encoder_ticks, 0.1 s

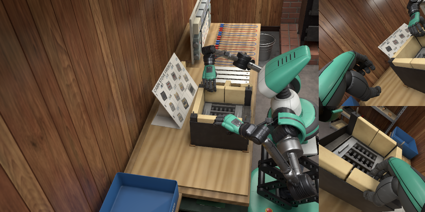R joints 108 38 -57 90 123 -94 -26, 462 -67 210, -14 5 -99, -5 100 6, 26, tips 15 23 124, 21 64 125, 3 64 124, -12 63 122, -28 63 109. L joints 138 109 -67 116 129 -73 -12, 361 361 315, 47 -33 -82, -68 46 -58, 42, tips 15 -18 125, 22 -75 126, 4 -75 125, -13 -76 122, -28 -77 109. Torso joints 149. Base. Camera 258 1455 1360, 27 -73 -63, -96 -25 -11
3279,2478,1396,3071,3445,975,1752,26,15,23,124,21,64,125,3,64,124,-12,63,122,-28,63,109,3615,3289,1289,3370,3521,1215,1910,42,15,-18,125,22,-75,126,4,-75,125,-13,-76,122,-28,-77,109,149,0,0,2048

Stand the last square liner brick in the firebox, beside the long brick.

3277,2478,1396,3073,3444,975,1751,12,15,52,115,20,47,119,4,59,123,-12,59,121,-28,61,109,3616,3290,1289,3371,3521,1214,1910,42,15,-18,125,21,-75,126,4,-75,125,-13,-75,122,-28,-77,109,149,0,0,2048
